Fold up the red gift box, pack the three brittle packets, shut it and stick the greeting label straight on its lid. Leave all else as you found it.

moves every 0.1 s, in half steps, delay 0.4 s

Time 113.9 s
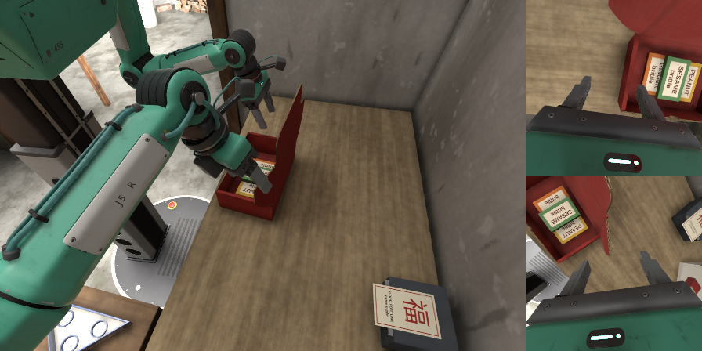C551 R491599326539592508573475436080e425567243 L500629408532594488467499406073e400607446

L533446537511556506500
L537444538511560506500
L536442530511560506500
L536446519511560506500
L534452505508560501500
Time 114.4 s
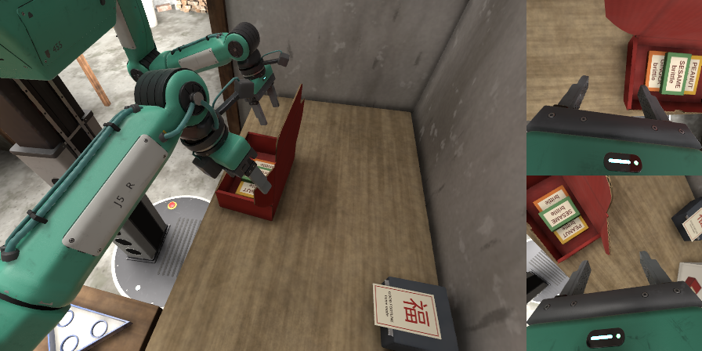C551 R491599326539592508573475436080e425567243 L503624411528595487448503414080e412607455

L531460494503560496500e584462563
L528466486499562496500e586444587
L529468482497562495500e588432588
L528470476497560493500e575444551
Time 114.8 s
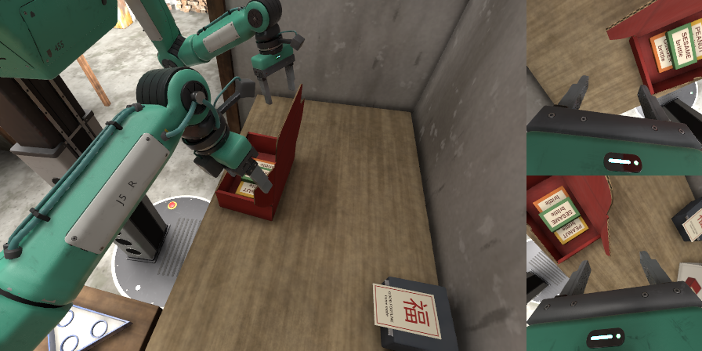C551 R491599326539592508573475436080e424567243 L512612416518597484416507446080e432602466

L501498504500500500500
hold
hold
L500500502
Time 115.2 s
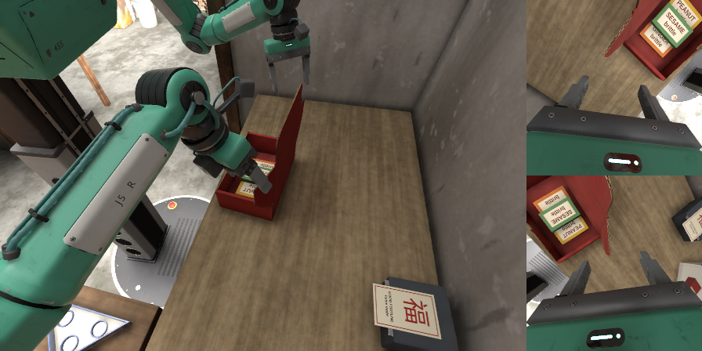C551 R490599326539592508573475436080e424567243 L516606413513597479402509481080e445594479

hold
hold
Le489514478
Le479526450
Le475532436
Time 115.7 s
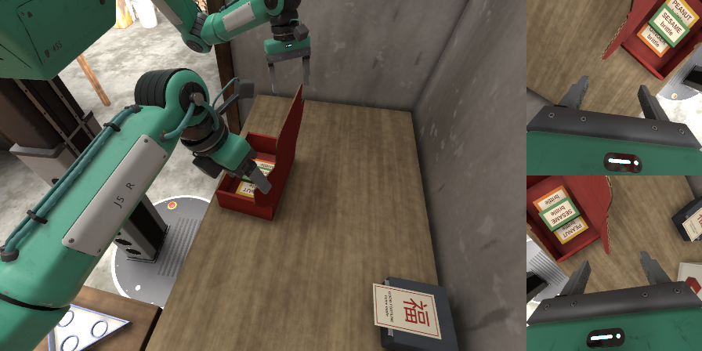C551 R491599326539592508573475436080e424567243 L516606413512597478402508481080e445594478

Le478530432
Le478526430
Le483520439
hold
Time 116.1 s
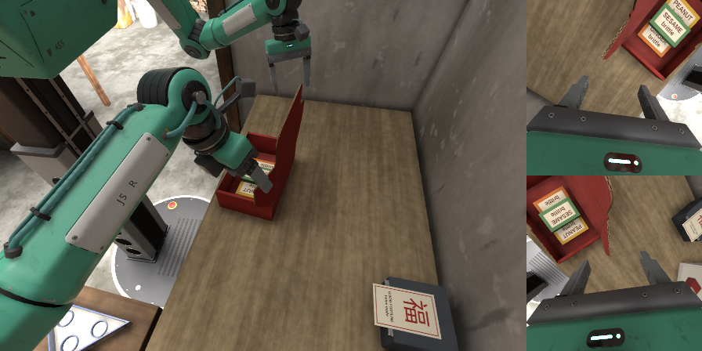C551 R491599327539592508573475436080e424567243 L517607413512597478402508481080e442598470

hold
hold
hold
hold
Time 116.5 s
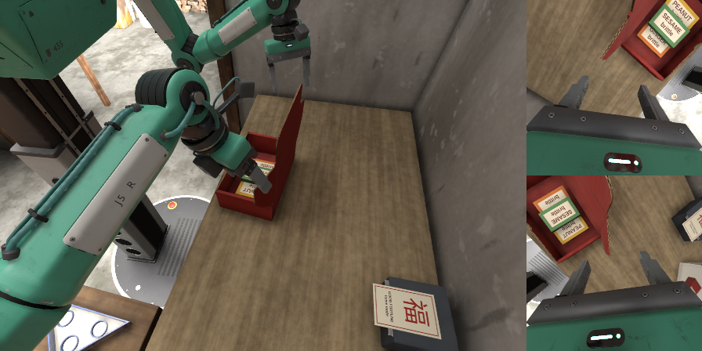C551 R491599326539592508573475436080e424567243 L517607413513597478402508481080e438602459

hold
L498500500
R498500502e496490501 Le492488499
Re492480503 L498500502e486476500
Re488474502 Le481470503
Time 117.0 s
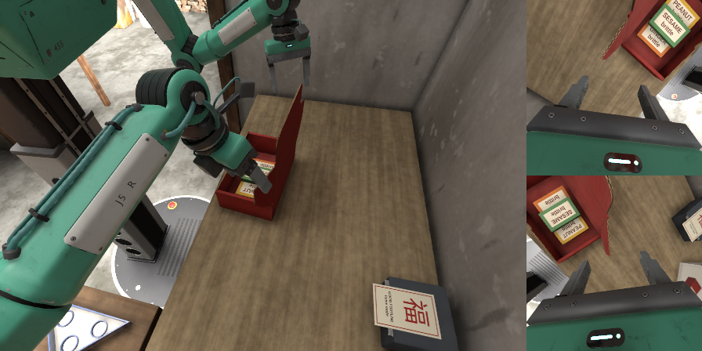C551 R491599326539592508573475436080e424567243 L517607413513597478402508481080e438602459

Re488474502 Le483468504
Re490472503 Le483466504
Re490472503 Le485466504
Re492476503 Le488470502
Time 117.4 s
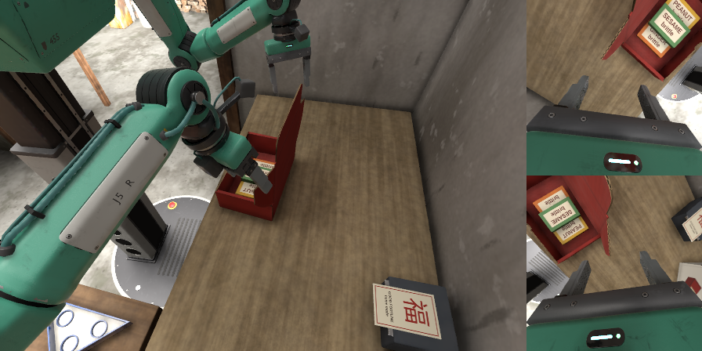C551 R491599326539592508573475436080e423564243 L517607413513597478402508481080e435598459

R498498502e493480503 L498498502e490476501
Re495486503 Le494482501
R498496502
hold
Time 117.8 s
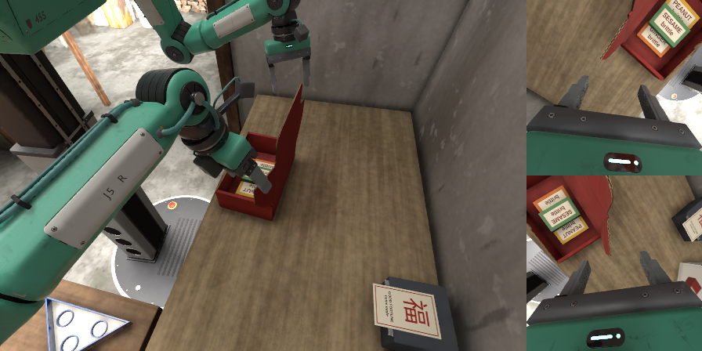C551 R491599326539592508573475436080e420558244 L517607413513597478402508481080e432591460

hold
hold
hold
L500496500
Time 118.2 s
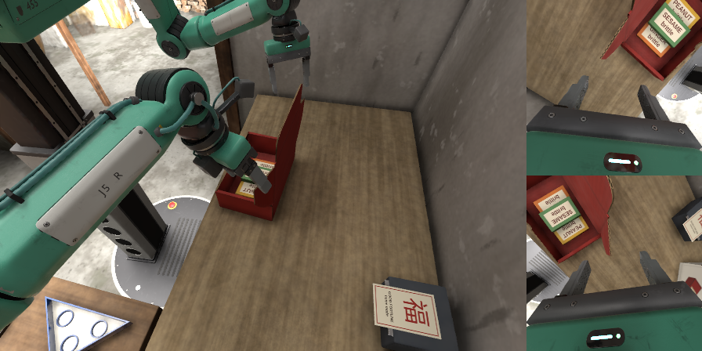C551 R491599326539592508573475436080e420556244 L516607413513597478402508481080e431589460

R500498500 L502496500 B499500501
R505498497 L505498497 B497500502
R507498495 L509500495 B494500502
R509498493500502500500 L513498492 B492500503
R511498492 L518498490498502500500 B490500504
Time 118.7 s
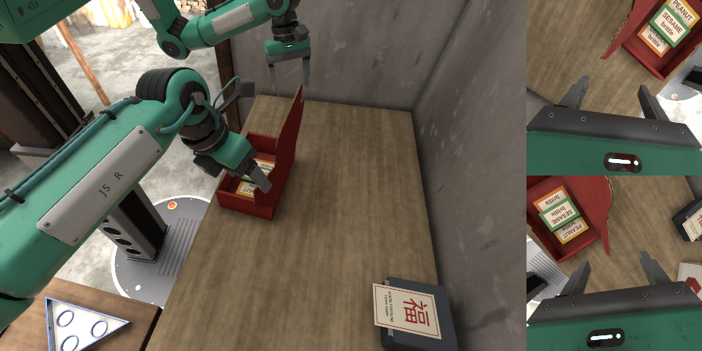C551 R491599326539592508573475436080e420556244 L517607413513597478402508481080e431589460

R516498490 L522498489 B489500504
R520498489500502500500 L526498488500502500500 B488501505
R522498487 L528498486 B486501506
R524498489500502498500 L530498486500502498500 B485501506
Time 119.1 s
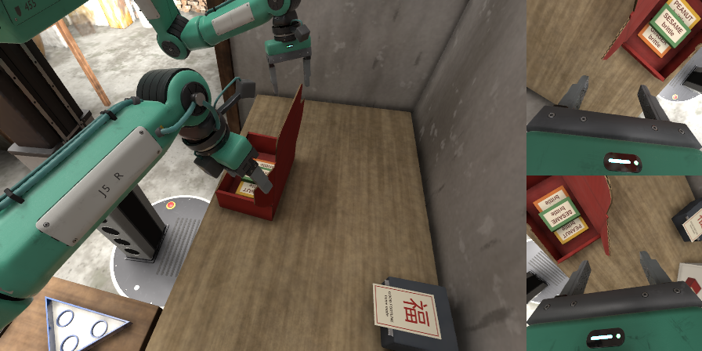C551 R491599326539592508573475436080e418555244 L517607413513597478402508480080e430588459

R524498487498504498500 L531498484500504498500 B485500506
R522498485 L531496484 B484500506
R524498485500502500500 L533498485500502500500 B484500506
R524498485500502500500 L531498482500502500500 B484501506
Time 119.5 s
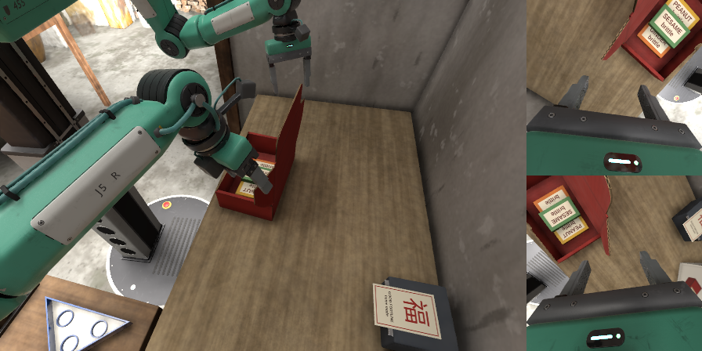C551 R491599326538592509573476436080e416554246 L517607413512597478402508480080e430587459

R524498487500502500500 L531498484 B485501506
R524498487500502500500 L530498486498502500500 B485500506
R520498489500502500500 L526498488 B487500505
R516498490500502500500 L522498487500502500500e523490481 B488500505
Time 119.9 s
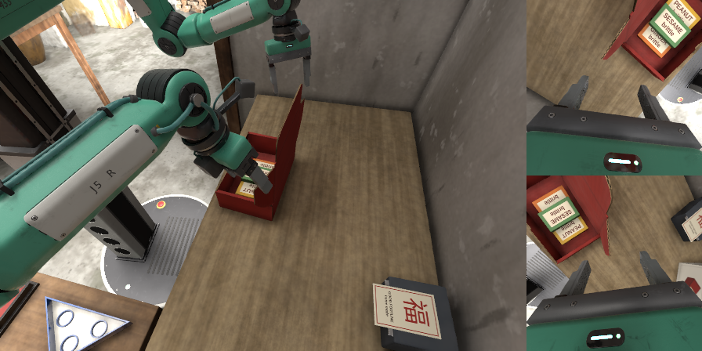C551 R491599326539592508573475436080e414553248 L517607413513597478402509481080e429585458

R514498490500502500500 L520498489 B490501504
R513498494 L517498492500502498500 B491501504
R511498496500502500500 L513498496 B493500503
R506498499 L506498499 B495500502
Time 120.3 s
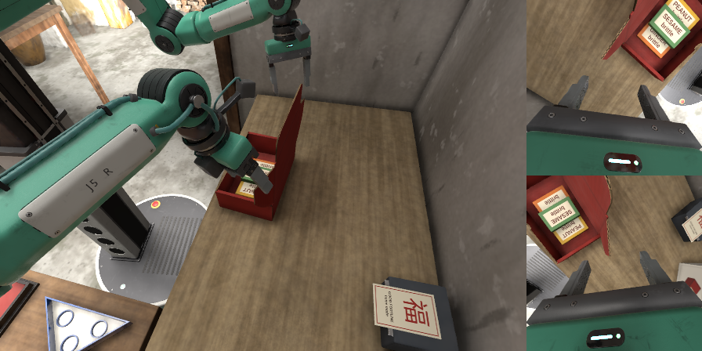C551 R491599326539592508573475436080e412553249 L517607413513597478402508480080e427583456

L502498498500500500500
hold
hold
hold
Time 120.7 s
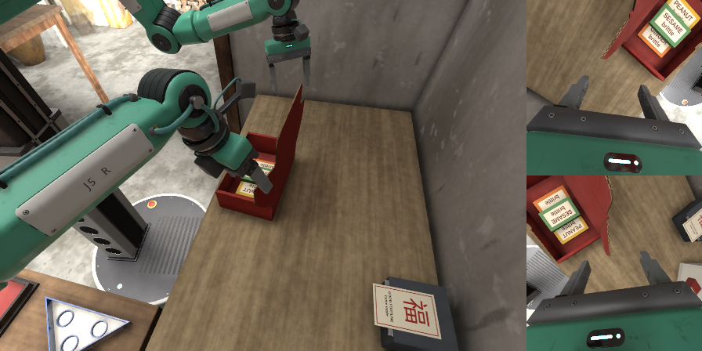C551 R491599326538592508573475436080e410552250 L517607413513597478402509481080e426582456

hold
hold
hold
hold
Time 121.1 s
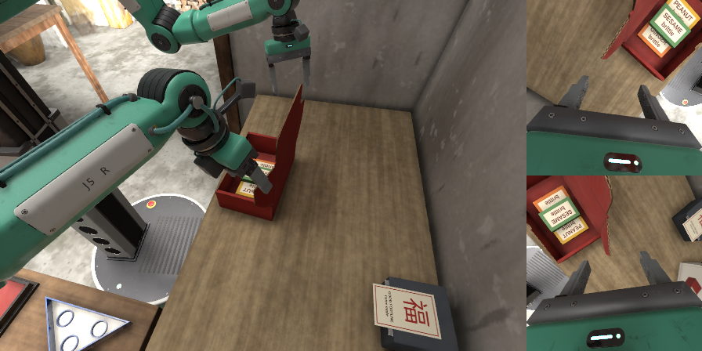C551 R491599326538592508573476436080e410552250 L517607413513597478402509481080e426582456

hold
L509490491499520494500
L521480481498538488500
L527476478496546485500
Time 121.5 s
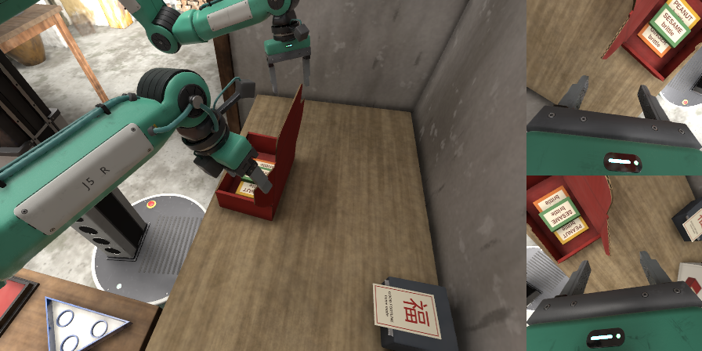C551 R491599326539592508573475436080e410552250 L517607413513597478402509481080e426582456

L526476477496548485500
L526476477496548483500
L523476479496544483500
L514486486497526490500
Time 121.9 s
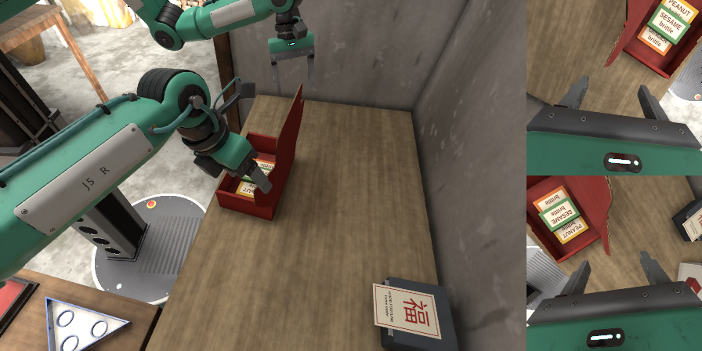C551 R491599326538592508573475436080e410552250 L521604409514595474401516503080e431579458

hold
hold
L496496501500500500500
hold
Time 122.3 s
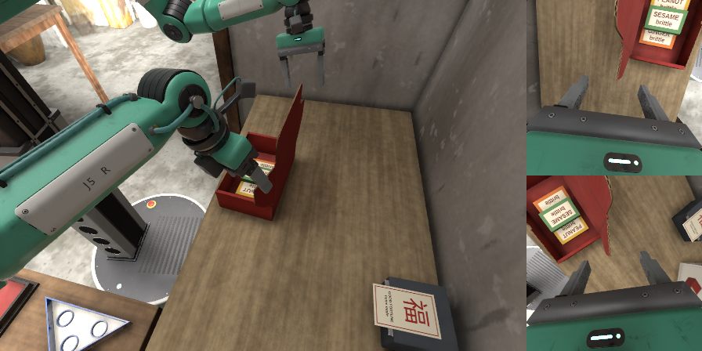C551 R491599326538592508573475436080e410552250 L526600405515593467408526531080e436576460

R499502504 L498502500
R508526511502502502500 L494528489500500502500
R517552521503506505500 L489554476501500504500
R521562523503506505500 L488564472501500504500e490510470
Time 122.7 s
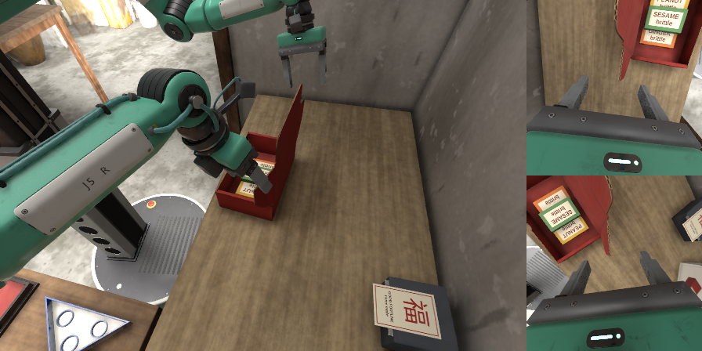C551 R491599326539592508573475436080e410552250 L526600405515593467409526531080e436576460

R517556521501506504460 L490554474501500504460
R508532511503504508460 L492532485503500507460
R499510506504502511460 L495508495504500511460
R496498501504500511460 L496498501504500513460
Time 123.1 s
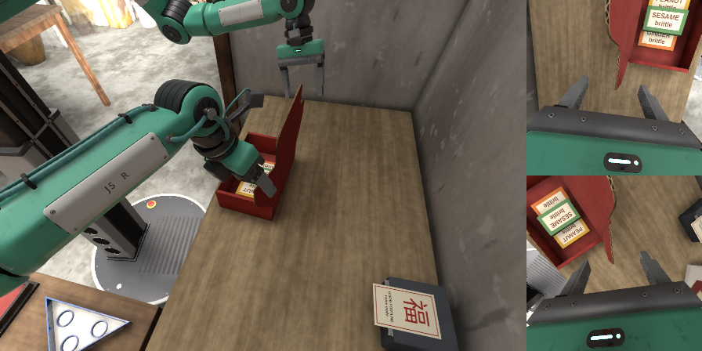C551 R494608330536593509571479433080e412557255 L524609401513594468408523531080e434577457

R494498501504500513464 L493496503504498513466
R493496503504506513500 L491498505503494510500
R489498506503514510500 L487498504503486508500
R484500512503526507500 L477500507501466506500
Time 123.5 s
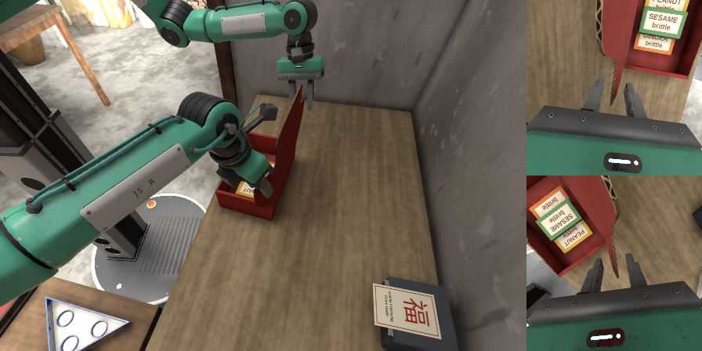C551 R495613331530595511571486431016e414558258 L524613398506595470407516532013e437576454

R479500517501538504500 L471500506502448502500
R479500519500544502500 L467500503500442498500
R481500519498544500500 L467502501499440496500
R483502520498544498500 L470504498499438496500e440532469
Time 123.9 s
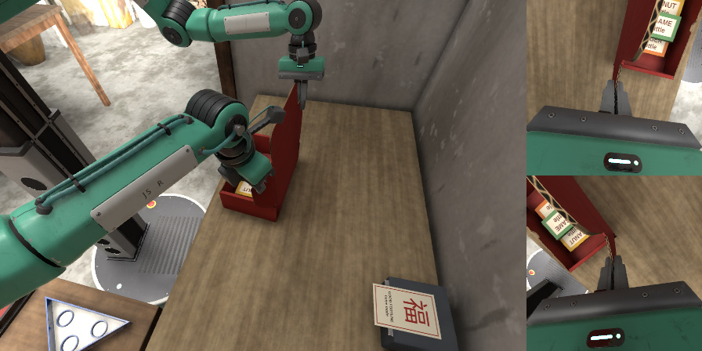C551 R494613332524596512564493424002e415560260 L521614399503596473402508520002e435577453

R487502520499544496500 L472504496499438496500e441528461
R487504520499542496500 L471506492499440496500
R489504521501542496500 L471506490496440497500
R489504523503542496500 L471508488494440499500
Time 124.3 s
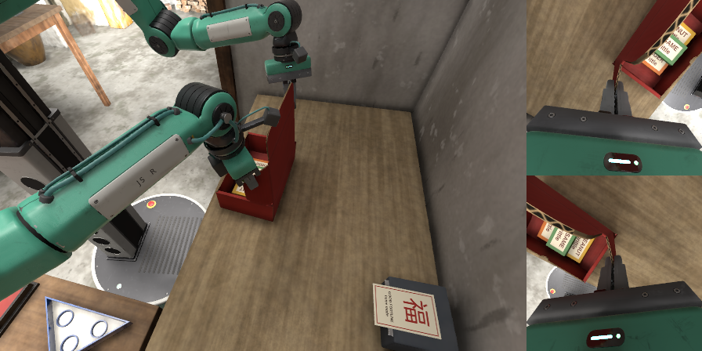C551 R490614335528596504536494407002e412566265 L515614400515596475403509475002e423584449

R489504523502544498500 L474508486494442501500
R491506523504544499500e498526542 L476510484492442501500
R493506521507542497500 L476510484490442503500
R493506521507542497500 L476510482489440504500e465500450
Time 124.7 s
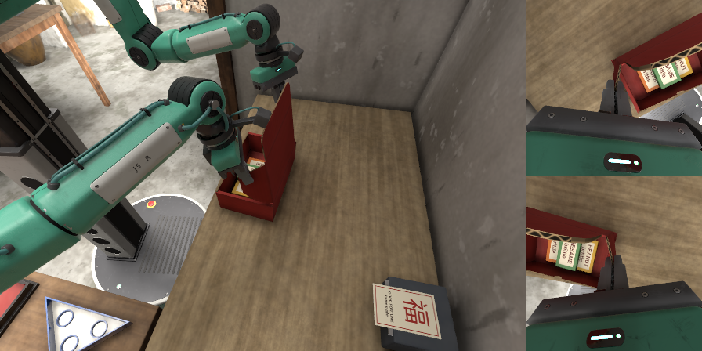C551 R488615339533594496504494400002e409572272 L510615399527594480424508435002e410588440

R493508521507540495500 L478512483488446502500e470500471
R483518518502524484500 L473522492486468488500e445508500
R473528516494508471500 L467532501486490474500
R468534513489500464500 L467540507485500465500
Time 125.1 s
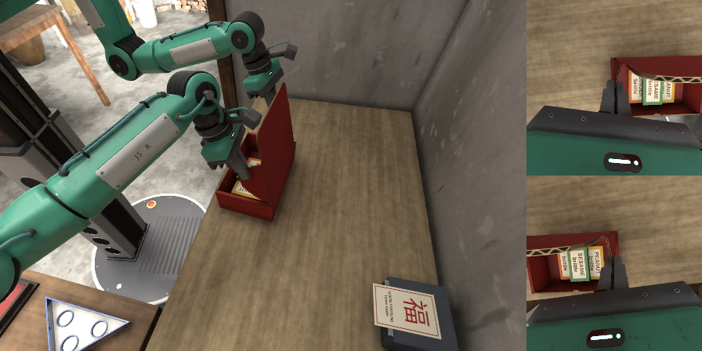C551 R487615343535593488471499404002e407577281 L506616395535593487461502408002e401589429

R472536512489498464500 L471542506485502463500
R476536513489498466500e462510500 L475544504487502464500
R478538513489500466500e465510505 L477546503487502464500
R480538511489498466500e466510509 L479546503487502464500
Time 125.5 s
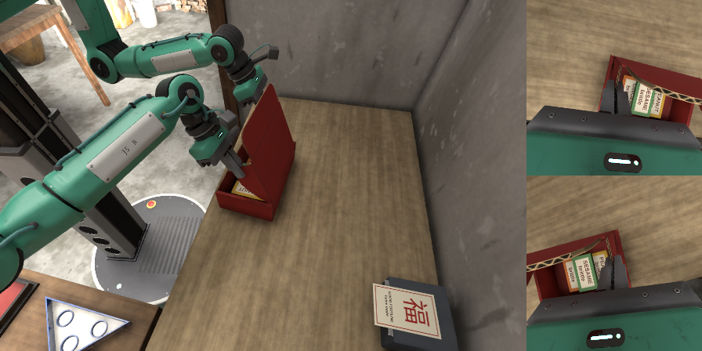C551 R483620345553582480461503408002e398581283 L500620396553583483474497403002e384592433

R482534512488498468523e472510512 L481544503488502468500
R486520510493498481500 L486530500493502481500
hold
hold
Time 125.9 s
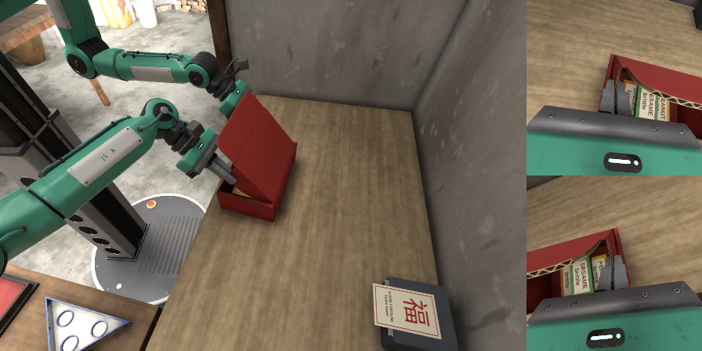C551 R479627347574562473462505408002e389584284 L496627397575561476473495404002e367591440

R494496501
R464474511
R437454517502496502515
R444454496499480518500
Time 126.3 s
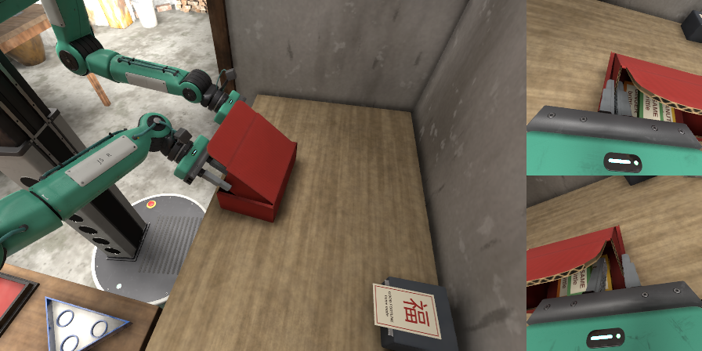C551 R477630348579554471463505407025e387585285 L495630397581553473472494404002e363590442

R469468465499462536500e512452405
R496480443499450548500e542426379
R507486436498446554500e556410381
R511478449498442552500e566404396
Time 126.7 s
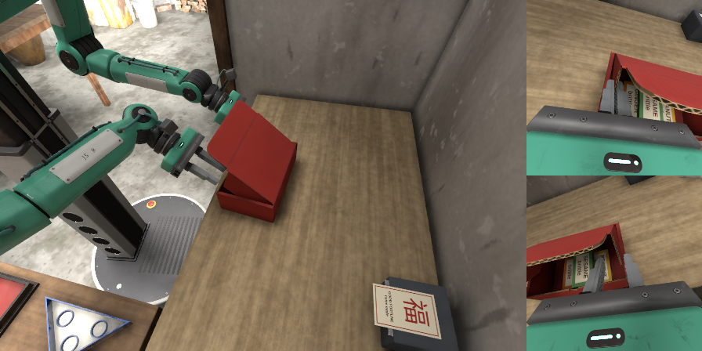C551 R468623350577559476468503405040e382583281 L495630397581553473472494404002e363590442

R511466467501440551500
R510454489501436547500
R511442510502432543500
R510440526502430541500
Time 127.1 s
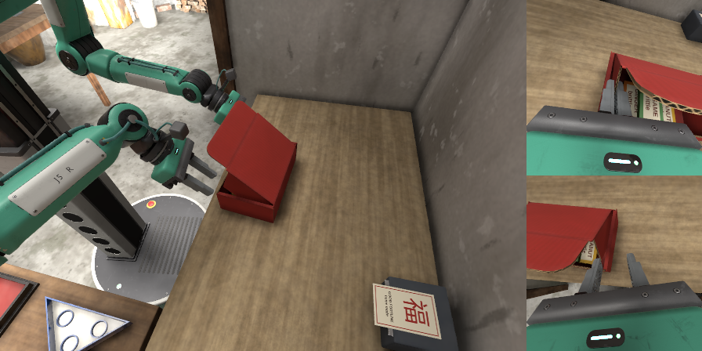C551 R468619338555584502507497400040e393566256 L495630397581553473472494404002e363590442

R506444539503430535500
R500450567503428510500
R497458591504430484500
R496476609506440475500
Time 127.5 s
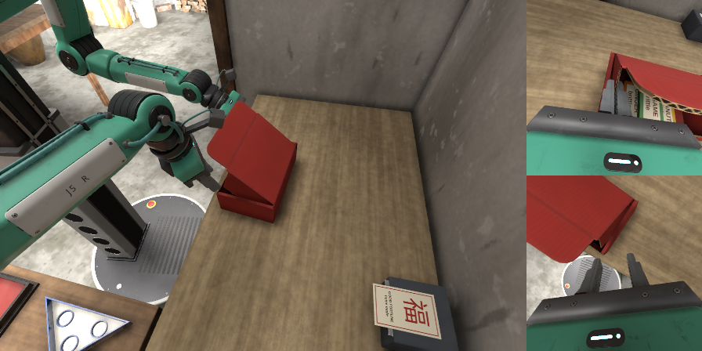C551 R470608338519596521553508416040e410551249 L495630397581553473472494404002e363590442

R502492613506452475500
R505508606505468479500
R507514590504482484500
R504508553503492492500
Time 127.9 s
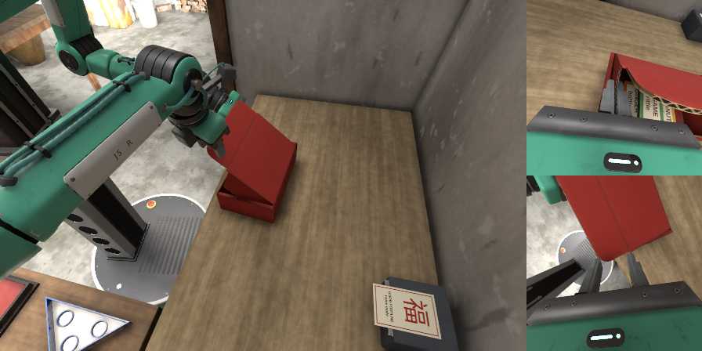C551 R470600356510595530587506452040e423551257 L495630397581553473472494404002e363590442

R501502518
hold
hold
hold
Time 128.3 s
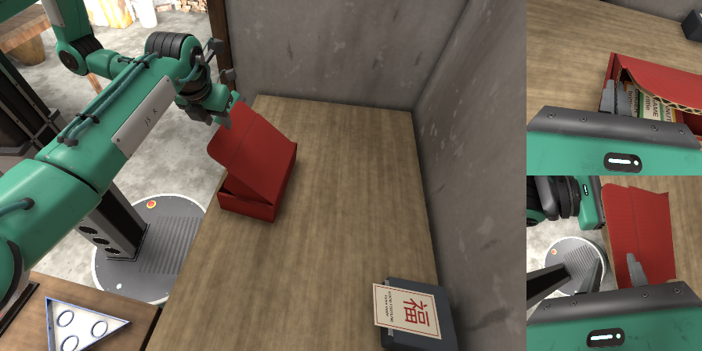C551 R471603374515593534594497467040e429557269 L495630397581553473472494404002e363590442

hold
R492512503
R485526506 L496504501502500502523
R487520504
hold
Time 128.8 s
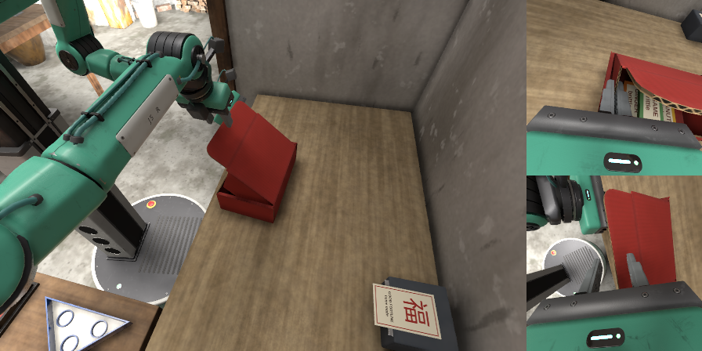C551 R471603374515593534594497467040e429557269 L495630397581553473472494404002e363590442

R498500502 L500498500
R498500502 L493494503
L466474513
L443454530500500502500
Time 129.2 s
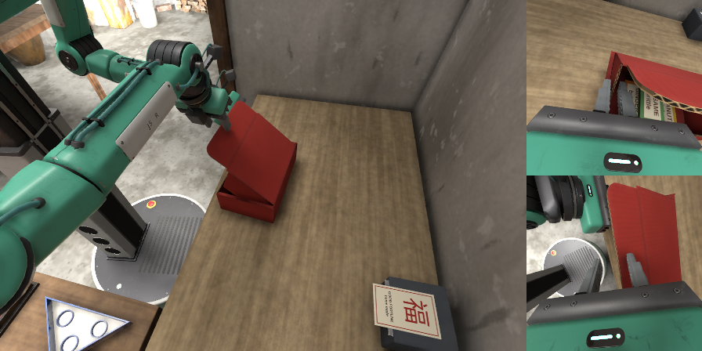C551 R470606375515593535594497467040e428558270 L494631397580554474472495404025e363590442

L457452562503506510500
L491462588505514521540
L531474595506518529540
R499502504 L556486585507518535540
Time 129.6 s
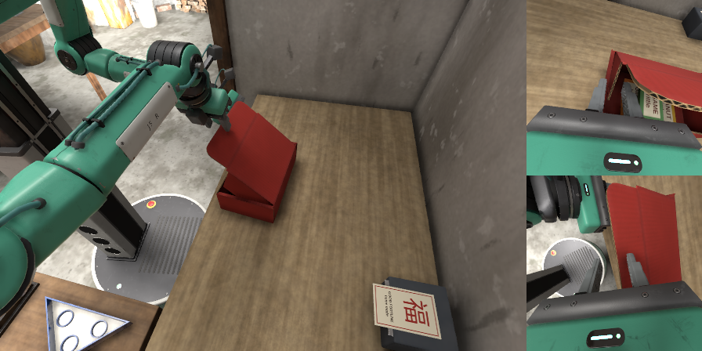C551 R470606375515593535594497467040e428558270 L490628399580554474472495404025e356589445

R491514505 L577494541507514548540
R479528505 L586498494510508558537
R471540506 L590498463511506562500
R467548507 L584500448509506560500
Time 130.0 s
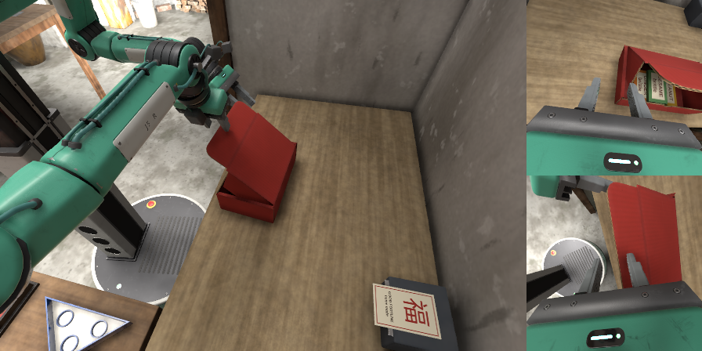C551 R469606375515593534594497467040e428558270 L490621416567568469464493407065e372588471

R469552508 L563502426505504547500
R470556510 L540504403503502535500
R475556508e484516510 L518508387502502525500
R477558507e486516510 L511508382501502520500
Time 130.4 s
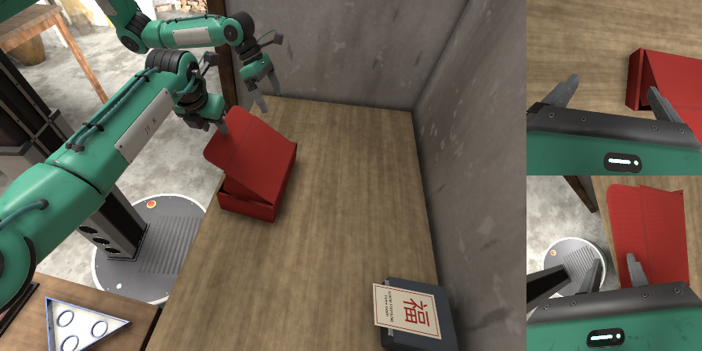C551 R466613377515593534594497467040e424562271 L509621414531590470462483409110e412586465

R481560503 L509510380501500520500
R485560504 L509514384499500520500
R492560503 L507534396500500516500
R493560503500500498500 L504558420500500512500
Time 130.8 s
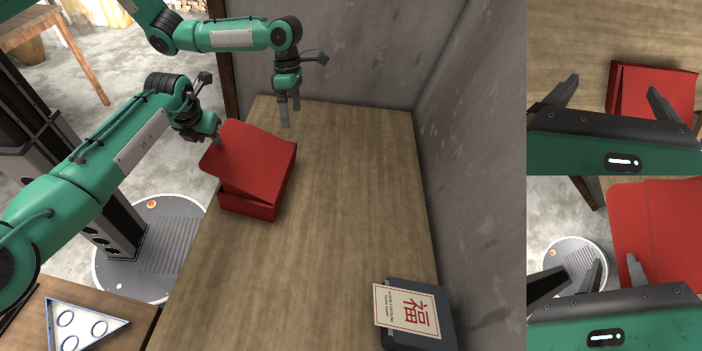C551 R460625378515593534594497467040e420566273 L517623393507596472466476409110e431580445

R496560501498500498500 L498582457499500506500
R494562501 L491592491
R496560501498500500500 L482578510
R500548500498500498500 L476548513500500500500
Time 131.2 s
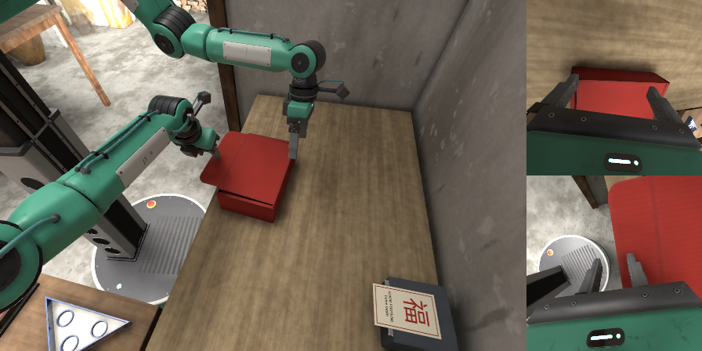C551 R458639379515593535594497467040e416570276 L519629369493596472469471409110e442571427

R515524494495500491500 L480522509
R528498490494500483500
R532482490493500481500
R530468490493500481500
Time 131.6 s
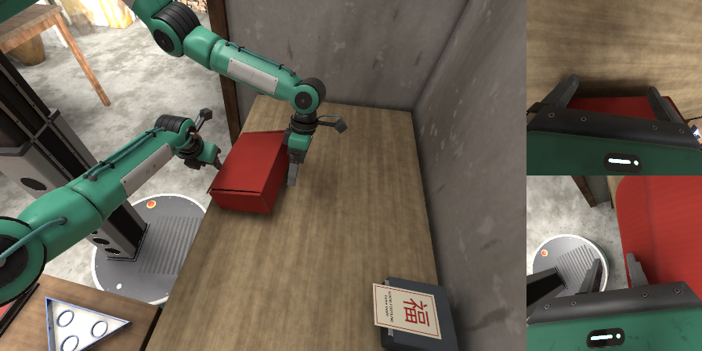C551 R457651379517592534594495468040e414573279 L517646366491596472470471409110e442570424

R527454492495502481500
R523448493494502483500e510488489
R519444495496500485500
R521448497496500487500
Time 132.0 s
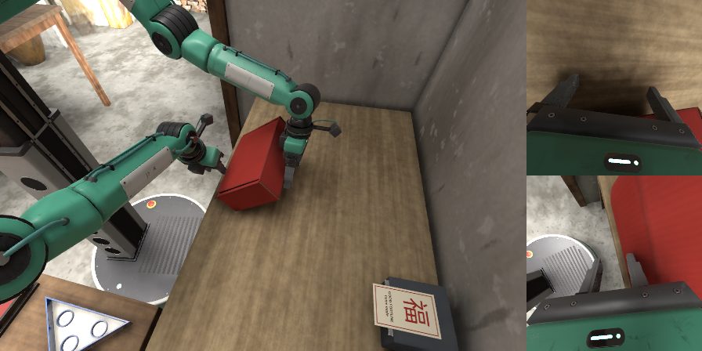C551 R462651377526592530593483468039e413574279 L516647366491596472470471409110e441570424

R534468491494500485500
R551490483495500481500
R536520487495500481500
R519534495494500483500
